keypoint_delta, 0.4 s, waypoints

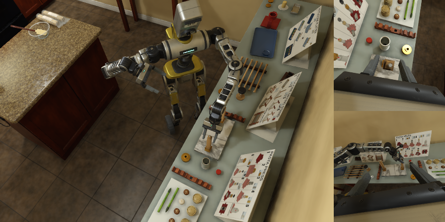R -138 1059 848, 83 49 -27, -32 2 -95, 110. L 121 1378 651, -25 84 -48, -88 1 47, 55. Base. Camera 1572, -8 84 53, 100 10 0

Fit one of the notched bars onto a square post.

R500500500 L514423537508500489514501504
